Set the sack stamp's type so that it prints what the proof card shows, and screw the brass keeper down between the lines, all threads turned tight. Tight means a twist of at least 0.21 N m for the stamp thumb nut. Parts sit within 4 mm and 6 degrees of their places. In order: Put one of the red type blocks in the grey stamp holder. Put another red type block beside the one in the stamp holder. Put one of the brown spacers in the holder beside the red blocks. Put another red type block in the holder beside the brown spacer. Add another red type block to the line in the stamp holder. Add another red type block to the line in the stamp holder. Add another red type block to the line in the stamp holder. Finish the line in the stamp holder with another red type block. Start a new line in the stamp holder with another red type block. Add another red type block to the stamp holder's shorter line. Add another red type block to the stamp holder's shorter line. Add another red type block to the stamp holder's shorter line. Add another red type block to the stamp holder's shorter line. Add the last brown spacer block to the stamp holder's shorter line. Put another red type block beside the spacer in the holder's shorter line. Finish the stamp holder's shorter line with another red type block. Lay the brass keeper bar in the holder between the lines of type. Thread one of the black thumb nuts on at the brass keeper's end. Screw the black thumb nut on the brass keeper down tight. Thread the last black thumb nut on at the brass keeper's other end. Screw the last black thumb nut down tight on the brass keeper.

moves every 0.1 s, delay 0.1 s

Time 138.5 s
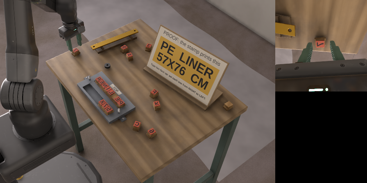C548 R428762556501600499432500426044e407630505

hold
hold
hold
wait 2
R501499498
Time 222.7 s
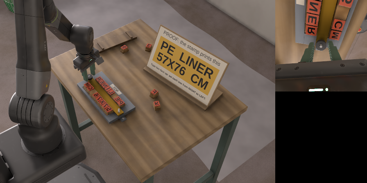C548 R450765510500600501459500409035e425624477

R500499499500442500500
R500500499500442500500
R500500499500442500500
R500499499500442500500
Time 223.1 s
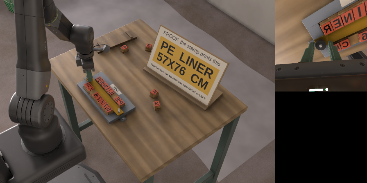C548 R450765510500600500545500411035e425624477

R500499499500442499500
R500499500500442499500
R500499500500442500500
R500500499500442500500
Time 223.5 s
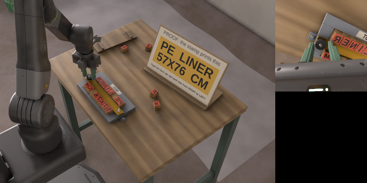C548 R450765510500600500598500479035e425624476

R500500499500442500500
R500500499500441500500
R500499499500441500500
R500499499500442500500
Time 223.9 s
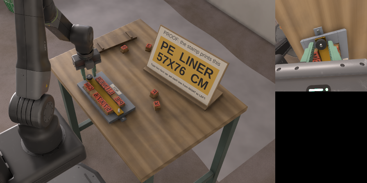C548 R450765510500600500577500564035e425624476

R500499499500442500500
R500500499500442500500
R500500500501442500500
R500499500501442500500
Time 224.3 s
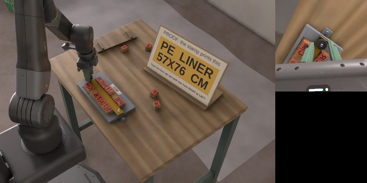C548 R450765510500600500499500600035e425624476

R500499499500442499500
R500500499500442499500
R500500499500446500481
R501499499500466500500
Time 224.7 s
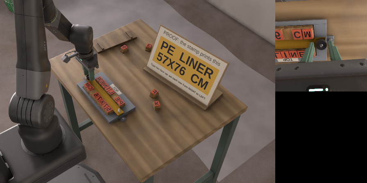C548 R450765510500600500422500562035e425624476

hold
hold
R500500499500500500500
hold
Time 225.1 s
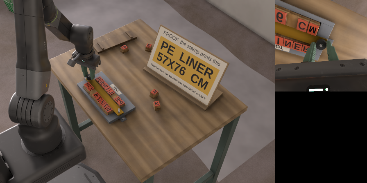C548 R450765510500600501411500546026e425624476

hold
hold
R501500499500525500500
R501500498500550500500
R501500498500558500500
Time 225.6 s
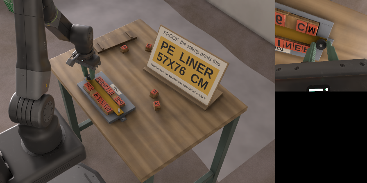C548 R450765510500600501426500567026e425624476

R501500498500558500500
R500500499500558500500
R500500499500559501500
R501500498500559501500
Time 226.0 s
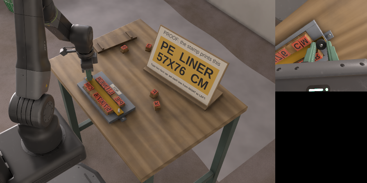C548 R450765510500600500506500600026e425624476

R501500498500558500500
R501500499500558499500
R501500499500558500500
R500500499500558500500
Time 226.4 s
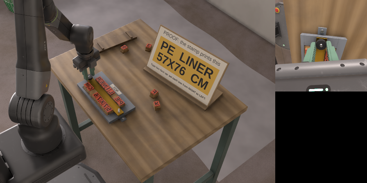C548 R450765510500600500581500558026e425624476

R500500499500558500500
R501500499500558500500
R501500499500559500500
R500500499500559500500
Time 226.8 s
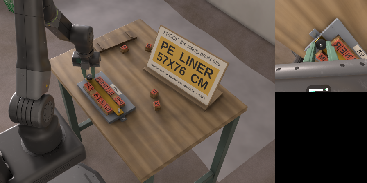C548 R450765510500600500596500473026e425624476

R501500499500558500500
R501500499500558500500
R501500499500558500500
R501500499500558500500
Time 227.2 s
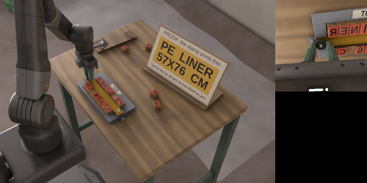C548 R450765510500600500539500408026e425624477

R501500499500558500500
R501500499500558500500
R501500499500558500500
R501500499500558500500
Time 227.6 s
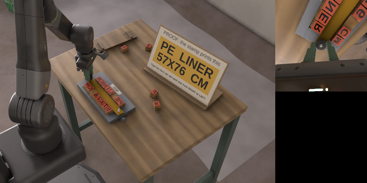C548 R449765510500600500453500412026e425624477

R501500499500559500500
R501500499500559500500
R501500499500554500510
R501500499500533500509
